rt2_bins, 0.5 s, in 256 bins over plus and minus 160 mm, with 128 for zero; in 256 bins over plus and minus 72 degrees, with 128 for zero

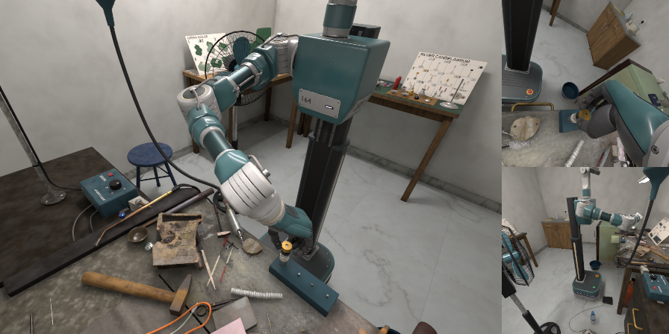R 424 166 899, 1 2 -100, -86 51 0, 17, tips 15 31 124, 21 60 125, 4 65 125, -13 60 122, -27 61 109. Base. Camera 765 335 1371, -62 -53 -58, -68 74 5

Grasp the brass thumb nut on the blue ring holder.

0 127 129 128 129 128 78 250 128 127 129 128 128 128 128 128 128 128 128 128 128 128 128 128 128 128
